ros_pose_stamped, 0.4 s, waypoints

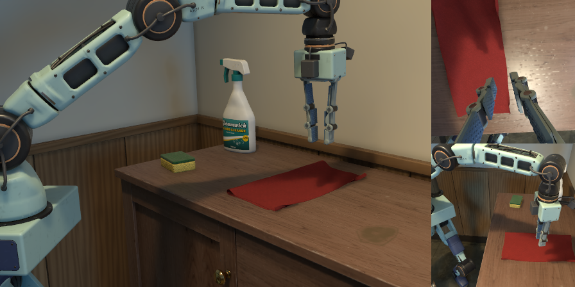R 617 282 141, 1 1 -100, 84 -54 0, 27. Camera 568 -978 429, -14 96 -24, 99 13 -5
pose: {position: {x: 0.6175, y: 0.2819, z: 0.1407}, orientation: {x: -0.879, y: -0.477, z: -0.008, w: 0.002}}
gripper: {position: 0.0271}

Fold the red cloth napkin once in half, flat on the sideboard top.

pose: {position: {x: 0.5558, y: 0.2113, z: 0.1423}, orientation: {x: -0.878, y: -0.479, z: 0.000, w: 0.004}}
